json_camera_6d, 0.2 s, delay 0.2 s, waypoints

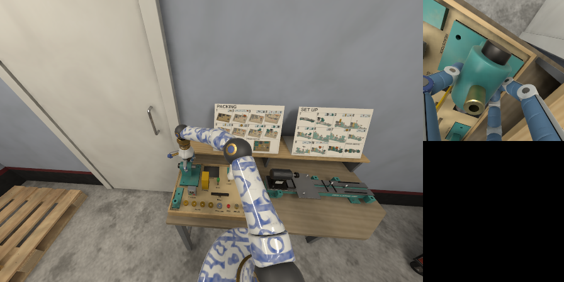R -143 139 867, 0 73 68, 6 -68 73, 28, tips 0 -52 146, 4 5 146, -6 5 146. Base. Head 4 42. Camera 812, 0 -74 -67
{"arm": {"position": [-0.143, 0.139, 0.867], "rotation": [-0.998, -0.041, 0.048, 0.063, -0.679, 0.732], "gripper": 0.028, "thumb": [0.000, -0.052, 0.146], "index": [0.004, 0.005, 0.146], "middle": [-0.006, 0.005, 0.146]}, "base": [0.000, 0.000, 0.000], "head": [0.068, 0.733]}

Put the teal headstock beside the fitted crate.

{"arm": {"position": [-0.142, 0.142, 0.867], "rotation": [-0.998, -0.038, 0.044, 0.058, -0.674, 0.737], "gripper": 0.040, "thumb": [0.000, -0.016, 0.137], "index": [-0.031, -0.018, 0.109], "middle": [0.029, -0.017, 0.110]}, "base": [0.000, 0.001, 0.000], "head": [0.064, 0.732]}
